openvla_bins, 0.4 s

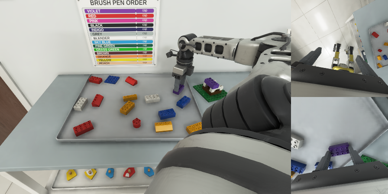R 166 -55 694, 0 76 65, 58 -53 62, 57. L -359 47 32, 0 76 65, 60 -52 61, 110. Base. Head -53 41. Camera 445, 0 -76 -65

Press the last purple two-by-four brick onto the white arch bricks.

138 98 102 128 109 112 102 128 128 128 128 128 128 255 128 128 128 128 128
